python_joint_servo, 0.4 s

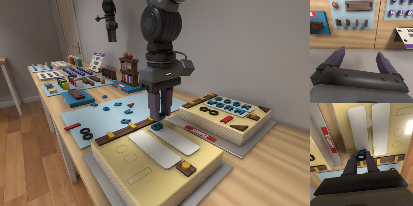R joints 73 86 -115 107 -49 -12 6, 285 -493 102, 0 0 -100, -98 -20 0, 30. L joints -48 129 19 110 -49 12 138, 430 405 267, 0 0 -100, 0 100 0, 94. Torso joints 771. Base. Camera 89 -811 287, 45 80 -39, 87 -50 -1
right.servo_j([1.267, 1.493, -2.010, 1.865, -0.854, -0.217, 0.098])
right.gripper.move(0.030)
left.servo_j([-0.838, 2.246, 0.329, 1.927, -0.848, 0.208, 2.400])
left.gripper.move(0.094)
torso.move(0.771)
base.move(0.000, 0.000, 0.000)

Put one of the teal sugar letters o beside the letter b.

right.servo_j([1.243, 1.504, -2.009, 1.783, -0.819, -0.166, 0.038])
right.gripper.move(0.026)
left.servo_j([-0.838, 2.247, 0.330, 1.927, -0.848, 0.207, 2.401])
